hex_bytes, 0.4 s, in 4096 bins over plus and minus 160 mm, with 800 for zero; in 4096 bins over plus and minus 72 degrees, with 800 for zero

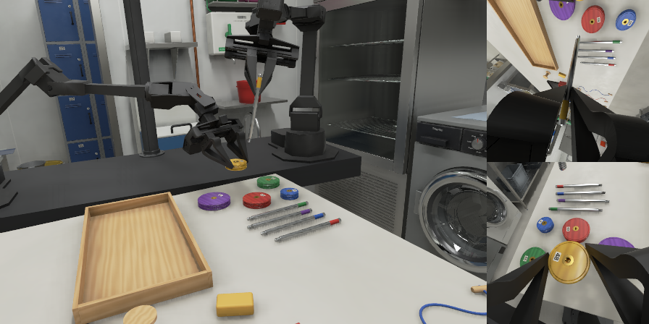R -26 220 726, 50 72 -48, -67 -3 -74, 47. L 26 56 674, -13 74 -65, 98 19 1, 7. Camera 294, -1 29 96, 100 5 0

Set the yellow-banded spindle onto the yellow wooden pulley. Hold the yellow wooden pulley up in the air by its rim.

8038007FD8008008005E3A186396467E27B2980F92
